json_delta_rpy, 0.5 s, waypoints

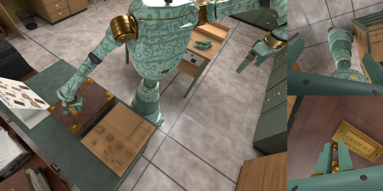R 88 -604 124, 0 0 -100, -27 -96 0, 12. L 444 194 598, 0 0 -100, 0 -100 0, 110. Base. Camera 638 -447 1008, -46 29 -84, 41 91 8

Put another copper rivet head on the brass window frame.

{"right": {"position": {"x": 5.9, "y": -12.8, "z": -1.5}, "grip": 0.00}, "left": {"position": {"x": -0.1, "y": 0.1, "z": 0.0}, "rotation": {"roll": -0.1, "pitch": -0.1, "yaw": 0.0}}}
